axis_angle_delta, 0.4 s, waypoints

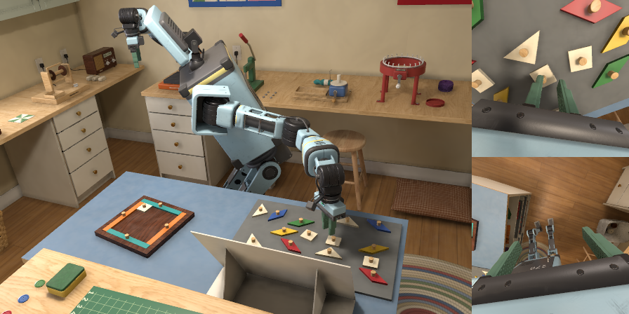R 390 -185 447, 0 0 -100, 0 -100 0, 110. L -250 732 65, 0 -1 -100, 29 -96 1, 26. Base. Camera 110 1813 971, -6 -87 -48, -99 11 -8

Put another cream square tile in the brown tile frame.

right position: 0.0 0.0 0.0
left position: -1.5 0.8 -1.3; rotation: 0.35 0.82 -0.46 0.5
base: 0.0 0.0 0.0
